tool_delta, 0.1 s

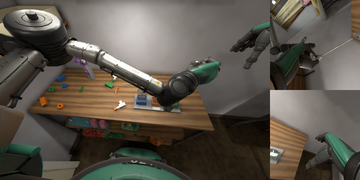R 396 190 310, 0 100 0, 28 0 96, 96, tips 15 -12 123, 21 106 124, 4 106 125, -13 107 122, -28 104 102. L 234 213 296, 23 7 97, -97 0 23, 0, tips 16 -39 124, 16 -58 125, 7 -45 62, -10 -43 56, -22 -41 51. Base. Camera 546, -1 78 62, 100 1 0

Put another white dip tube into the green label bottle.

R500500500t500500500 L500500500501500500500t501490496i502511496m500501500r500501500l500500501 B500500500
